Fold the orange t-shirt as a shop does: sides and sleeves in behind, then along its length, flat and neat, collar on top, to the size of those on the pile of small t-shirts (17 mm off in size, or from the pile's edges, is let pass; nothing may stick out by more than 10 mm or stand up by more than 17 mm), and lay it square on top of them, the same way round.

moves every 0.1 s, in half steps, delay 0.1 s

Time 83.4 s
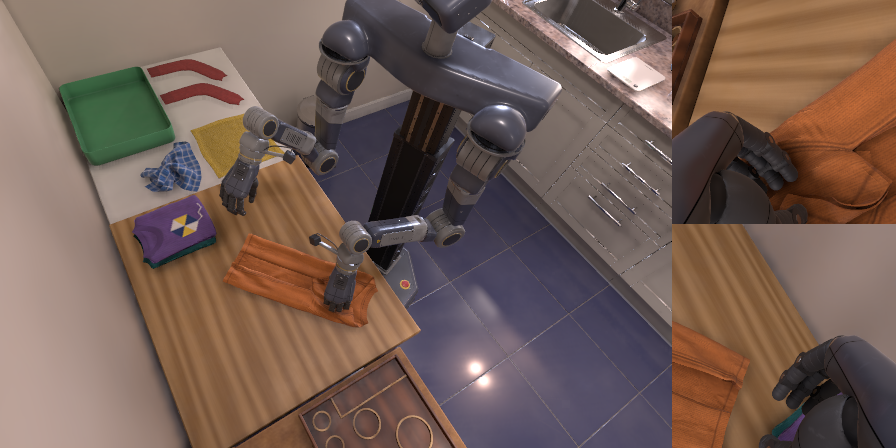C557 R460740417500600500453500412031t515524624i521569625m504570625r487570622l473572609e510746472 L525784372506598520530479593020t515471624i521436626m504435625r487435621l472433609e602747413

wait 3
Lt500498500i500503500m500501500r500501500l500501500
Lt500495500i500506500m500504500r500505500l500505500
hold
Lt500495500i500507499m500504500r500505500l500505500
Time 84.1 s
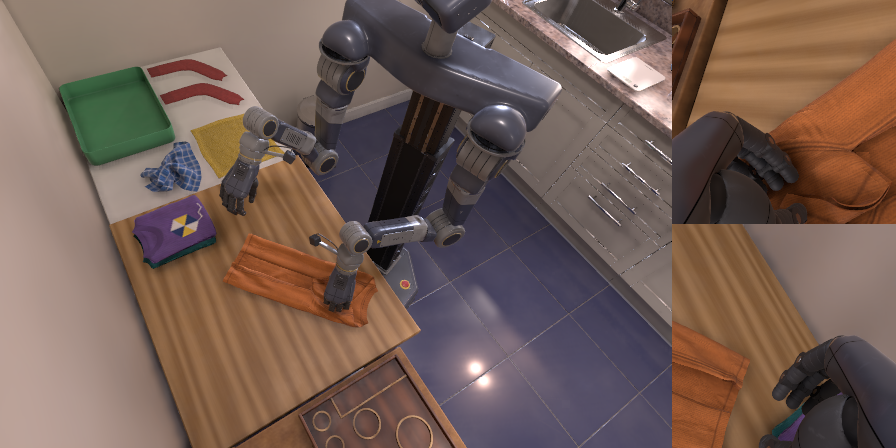C557 R460740417500600500453500412031t515524624i521569625m504570625r487570622l473572609e510746472 L525784373506598520530479593014t515468624i521440626m504438625r487438621l472435609e602747413

Lt500496500i500507499m500504500r500505500l500505500
Lt500496500i500506500m500504500r500505500l500505500
Lt500496500i500504500m500504500r500505500l500505500
Lt500496500i500505500m500505500r500505500l500505500
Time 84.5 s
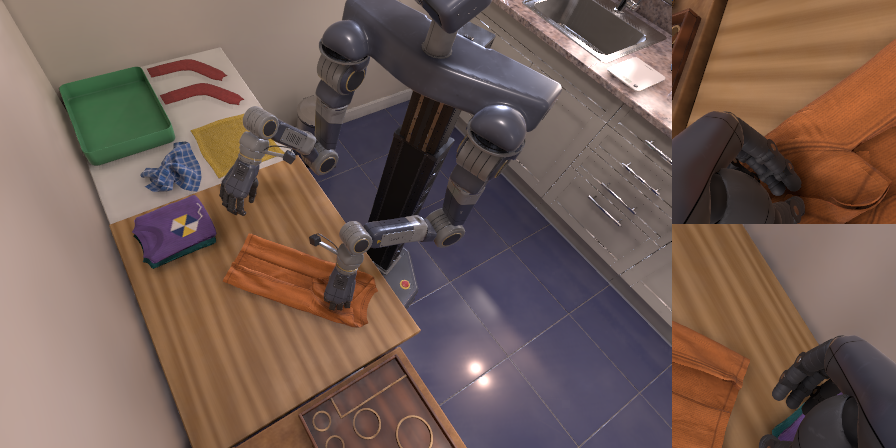C557 R460740417500600500453500412031t515524624i521569625m504570625r487570622l473572609e510746472 L525784373506598520530479593005t515464624i521447625m504442625r487443621l472441609e602747413

Lt500496500i500505499r500505500l500505500
Lt500495500i500505499m500505500r500505500l500505500
Lt500494500m500505500r500505500l500505500
Lt500493499m500505500r500504500l501504500
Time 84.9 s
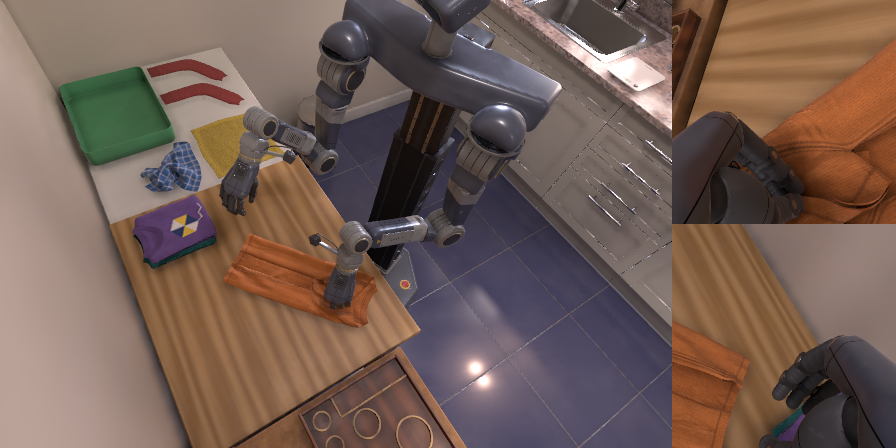C557 R460740417500600500453500412031t515524624i521569625m504570625r487570622l473572609e510746472 L525784373506598520530479593000t515461625i521450626m504448625r487450622l472448609e602747413

Lt500493499m500505500
Lt501489496i499507498m500502499
Lt502477490i498513494m500504497
Lt504466483i497520491m501507495
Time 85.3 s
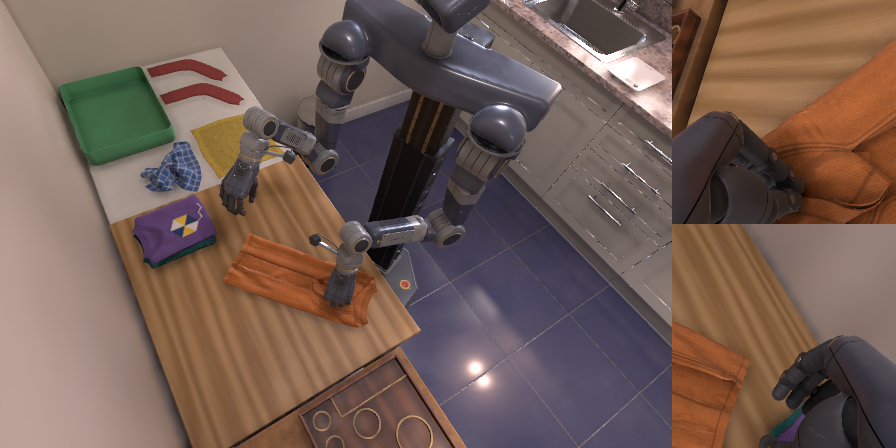C557 R460740417500600500453500412031t515524624i521569625m504570625r487570622l473572609e510746472 L525784373506598520530479593000t515458625i522450626m504451625r487453622l473451609e602747413

Lt505466483
Lt505469484
hold
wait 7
L503496503496500500500
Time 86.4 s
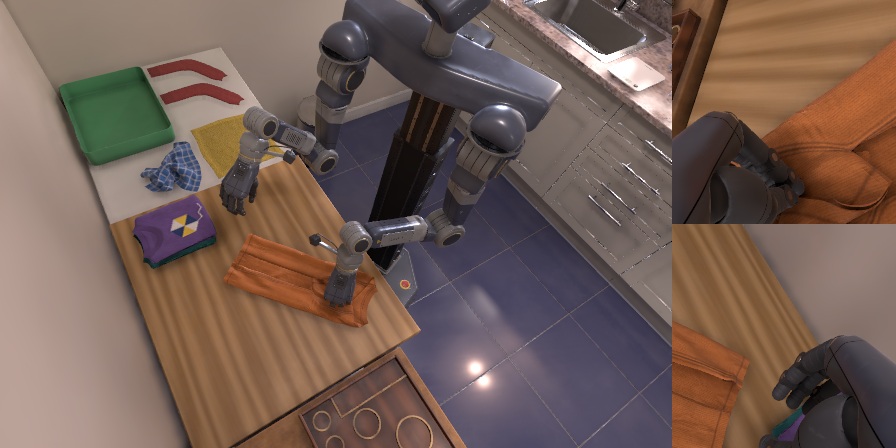C557 R460740417500600500453500412031t515524624i521569625m504570625r487570622l473572609e510746472 L525784373506598520530479593000t514454624i522450625m505450625r487453622l473451609e602747413

L504492506490500503500
L503490510488500504500
L504490512485500505500
L505490510485500505500
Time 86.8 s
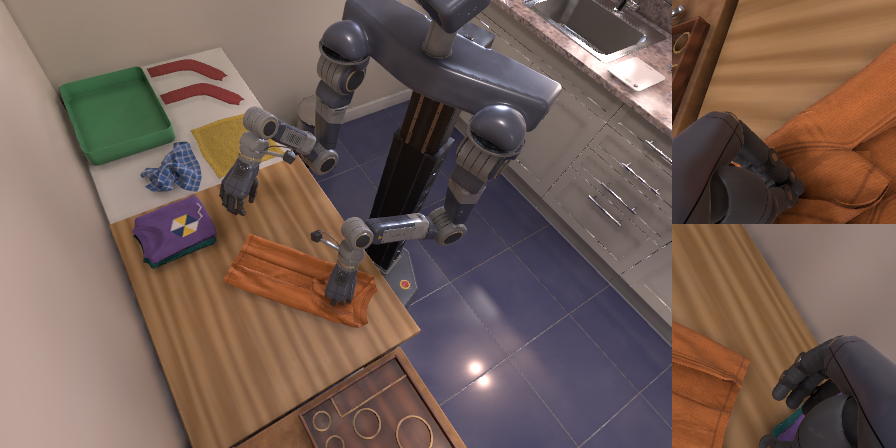C557 R460740417500600500453500412031t515524624i521569625m504570625r487570622l473572609e510746472 L525782374504599513530487594000t514454624i522451625m505450625r487453622l473451609e605747416

L505488510485500505500
L505488510485500505500
L503492510490500505500
L502496505495500502500
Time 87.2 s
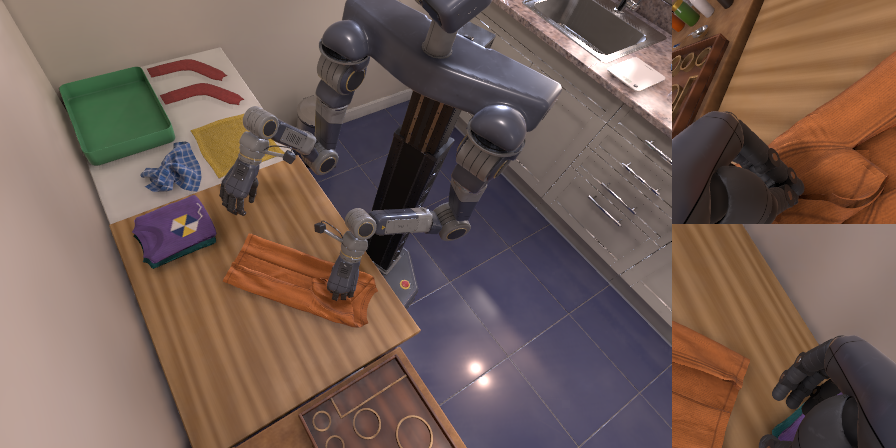C557 R460740417500600500453500412031t515524624i521569625m504570625r487570622l473572609e510746472 L526780375501600502530497595000t514454624i522451625m505450625r487453622l473451609e608747419

hold
hold
hold
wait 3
L504496506495500502500
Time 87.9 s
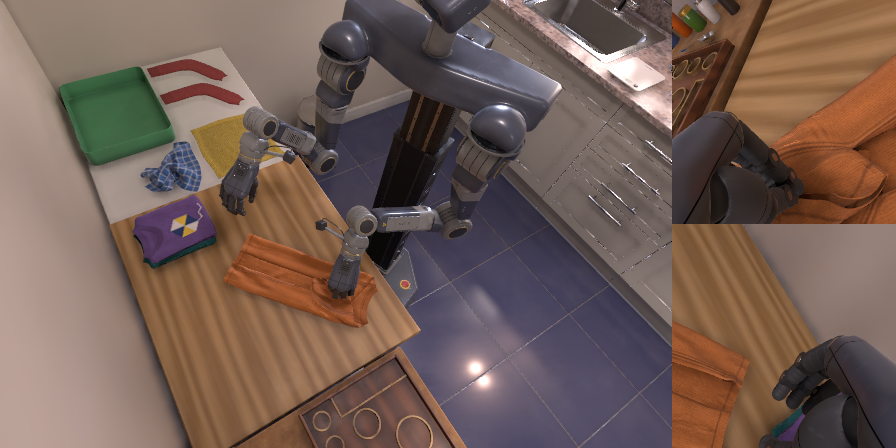C557 R460740417500600500453500412031t515524624i521569625m504570625r487570622l473572609e510746472 L526780375500600500531500595000t514454624i522451625m505450625r487453622l473451609e609747420

L506492513488500504500
L506490517483500504500
L508490518483500504500
L509492521481500506500
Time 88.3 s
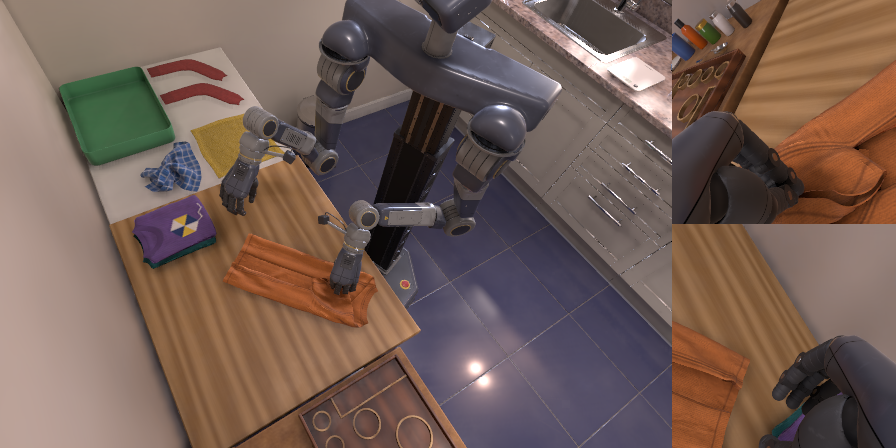C557 R460740417500600500453500412031t515524624i521569625m504570625r487570622l473572609e510746472 L527778378497599489530511595000t514454624i522451625m505450625r487453622l473451609e613746423

L509494522480500507500
L509498522478500507500
L510502525476500508500
L510504525476500508500
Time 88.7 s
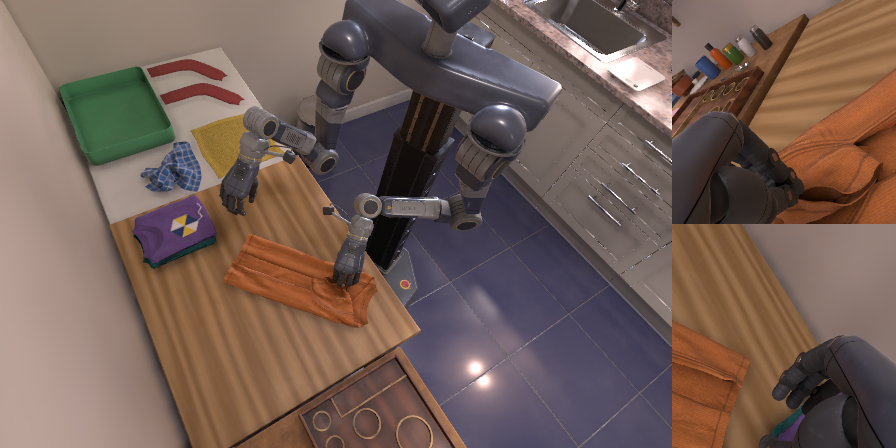C557 R460740417500600500453500412031t515524624i521569625m504570625r487570622l473572609e510746472 L528777382491596472529529591000t514454624i522451625m505450625r487453622l473451609e620744426

L510508525476500508500
L510510525476500508500
L510512525478500507500
L509512522480500507500
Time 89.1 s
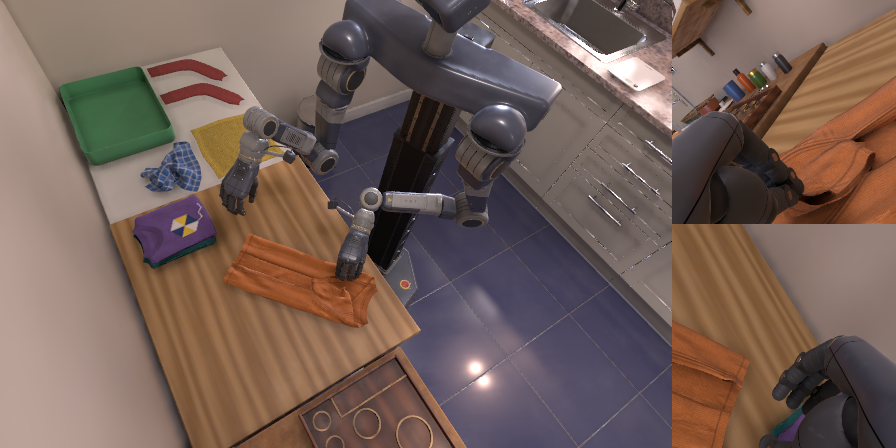C557 R460740417500600500453500412031t515524624i521569625m504570625r487570622l473572609e510746472 L530779387486588456527547584000t514454624i522451625m505450625r487453622l473451609e624743427

L509510521483500506500
L508510518485500505500
L507510515486500503500
L506508513488500504500
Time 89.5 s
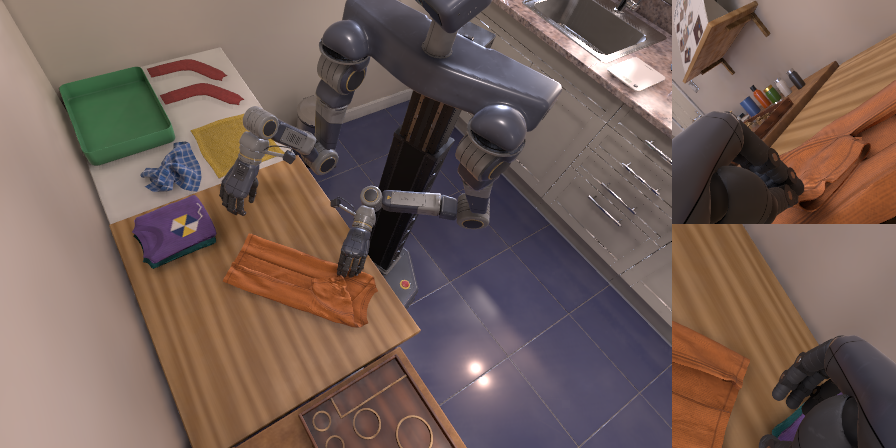C557 R460740417500600500453500412031t515524624i521569625m504570625r487570622l473572609e510746472 L531781391482582445525558578000t514454624i522451625m505450625r487453622l473451609e624743426

L505506510490500503500
L502504505t501503501i499499500m499499500r500496500l500496500
hold
L502500501t501498499i499503499m499501500
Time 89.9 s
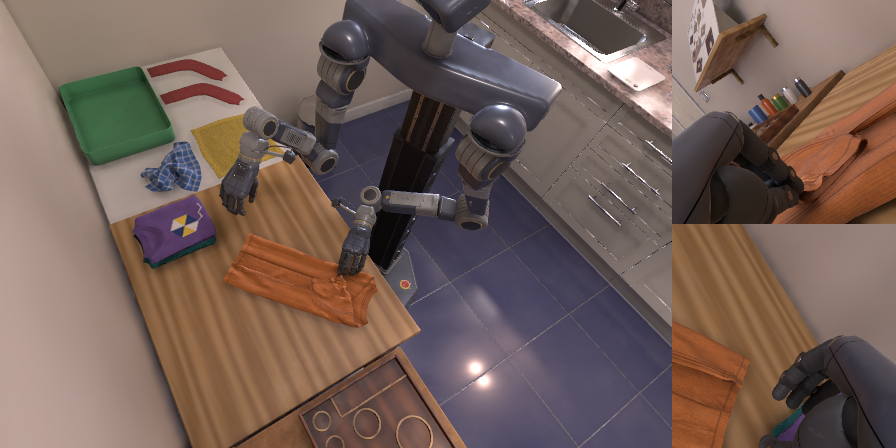C557 R460740417500600500453500412031t515524624i521569625m504570625r487570622l473572609e510746472 L532782392481579441524562575000t514456625i522448626m504449625r487450621l473448609e624743425

Lt502487495i499509497m500504499
Lt502490496i499507497m500503499
Lt501498499i499503498m500501499
Lt501501500i500501500m500499500
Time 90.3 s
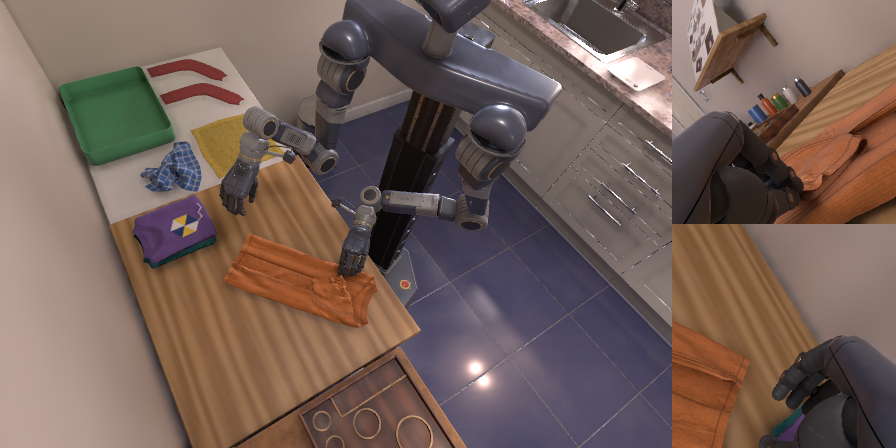C557 R460740417500600500453500412031t515524624i521569625m504570625r487570622l473572609e510746472 L532782392481579441524561575000t514456624i522449626m504450625r487449622l473447609e624743425

Lm500499500
Lt501498499
Lm500501500
hold
Lt501497499
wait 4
Lt501498499
Li500499500m500500499
Lt500503500i501494501m500496500r500496500l499496500
L501498503t500509500i501490501m500489501r500492500l499491500
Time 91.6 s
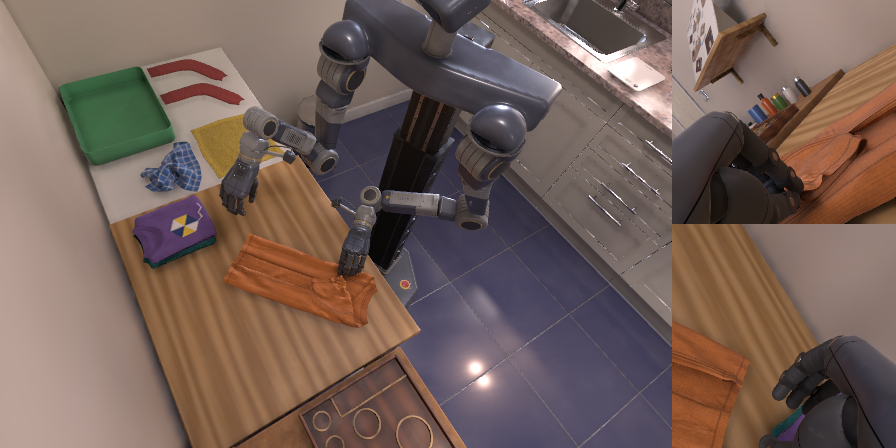C557 R460740417500600500453500412031t515524624i521569625m504570625r487570622l473572609e510746472 L532782392481579442524561575000t514459624i522449626m504450625r487448622l473446609e624743425

L503496503t500512500i501487501m500492500r501493499l499489500
Lt501510500i500488501m500490500r500492500l500493500
L503498503i499495498r500493500l501495500
L501498503i499496498m500496500
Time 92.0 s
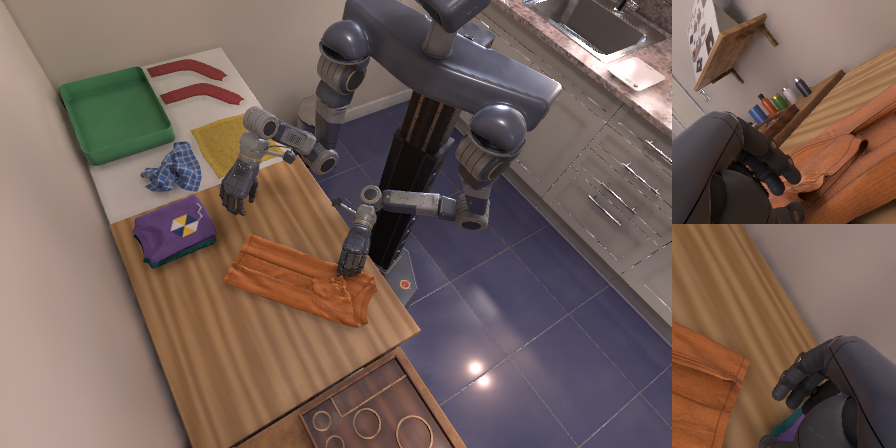C557 R460740417500600500453500412031t515524624i521569625m504570625r487570622l473572609e510746472 L532782392481579441524561575017t514470624i522438627m504438625r487439621l472436609e624743425

L501496503i499499499
Lt500499501l500499500
hold
Lt500499500
hold
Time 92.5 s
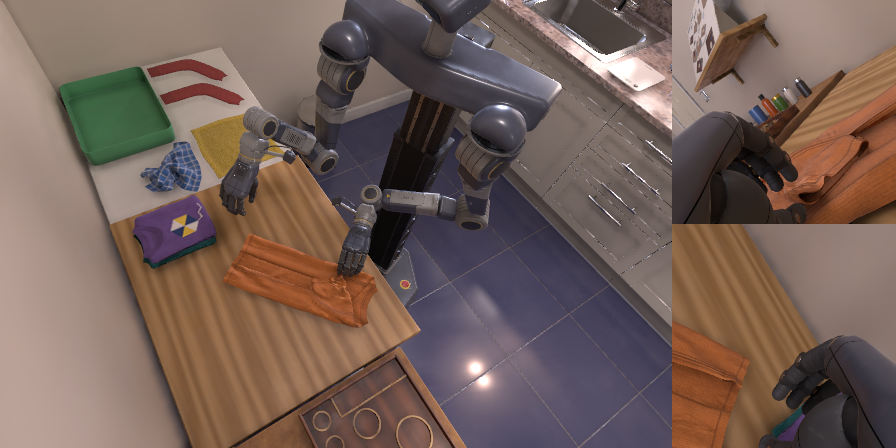C557 R460740417500600500453500412031t515524624i521569625m504570625r487570622l473572609e510746472 L532781392481579442524561575018t515469624i521437626m504437625r487436621l473434609e624743425

hold
L505486508503500499500t500506500i500495500m500495500r500495500l500495500
L509474516507500498500i500494500m500494500r500494500l500494500
L506466517510500497500
L503462514512500496500
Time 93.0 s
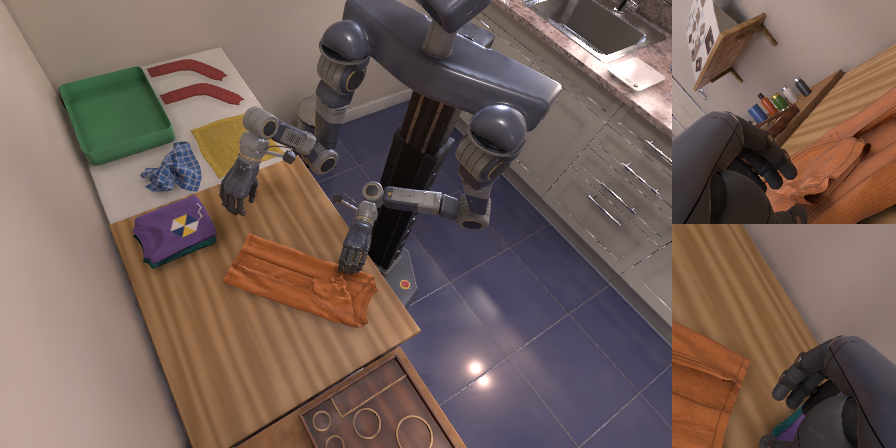C557 R460740417500600500453500412031t515524624i521569625m504570625r487570622l473572609e510746472 L533778395482581444525558577027t515474624i521432626m504432625r487431621l472430609e626742426

L499460508515504495500e510496514
L497458503517508494500e511494515
L496458500522514493500
L494458498522518491500
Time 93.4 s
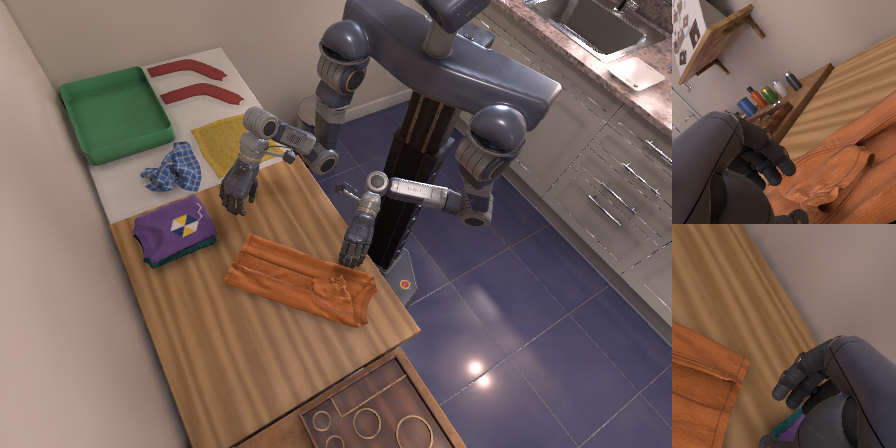C557 R460740417500600500453500412031t515524624i521569625m504570625r487570622l473572609e510746472 L532769397484588456531547583029t515475624i521431626m504431625r487430621l472428609e628741429

L493456495521522489500
L491456495521526489500
L492456493521524489500
L490458492519522488500
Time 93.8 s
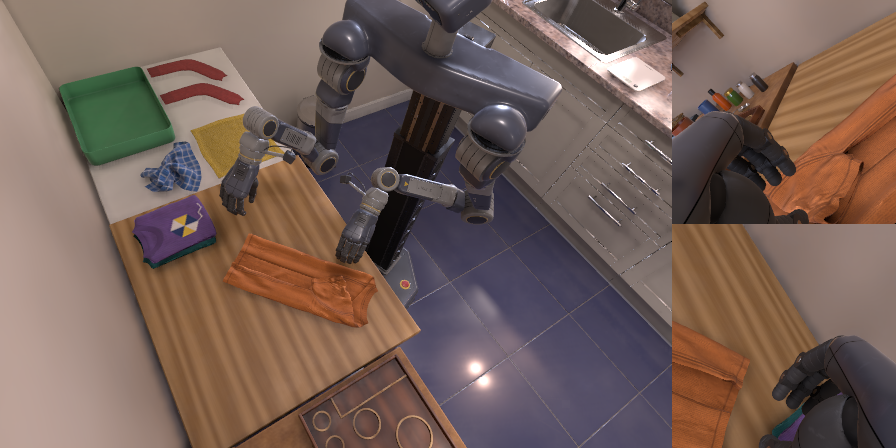C557 R460740417500600500453500412031t515524624i521569625m504570625r487570622l473572609e510746472 L530760396485596475549529582029t515475624i521431626m504431625r487430621l472428609e626742429

L488460491517524489500
L488462491515524489500
L486464491513522488500
L485466490511522489500
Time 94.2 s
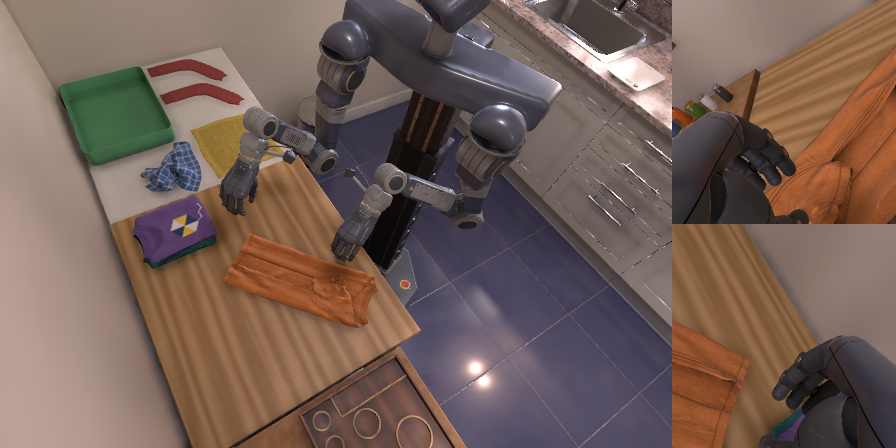C557 R460740417500600500453500412031t515524624i521569625m504570625r487570622l473572609e510746472 L528752395490599489563515576029t515475624i521431626m504431625r487430621l472428609e618745425

L487470489510520491500
L487474489510518491500
L488478491507518492500
L489482494505514493500
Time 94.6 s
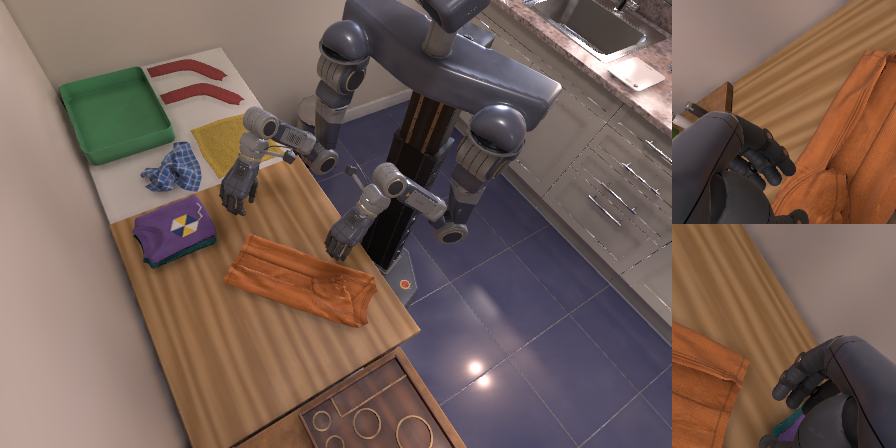C557 R460740417500600500453500412031t515524624i521569625m504570625r487570622l473572609e510746472 L525745392497600498575504566029t515475624i521431626m504431625r487430621l472428609e604747414

L495488496503508497500
L500496500
hold
hold
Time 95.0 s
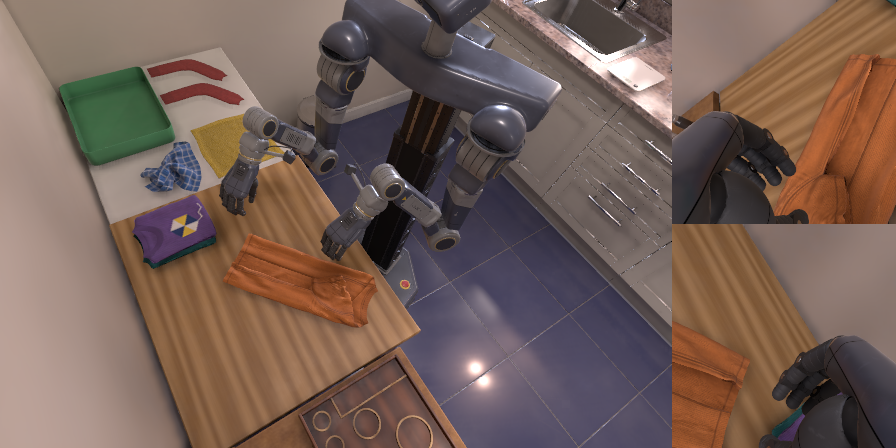C557 R460740417500600500453500412031t515524624i521569625m504570625r487570622l473572609e510746472 L523743391500600500580500560029t515475624i521431626m504431625r487430621l472428609e599747409

hold
B499502494
B498505484
B497509474
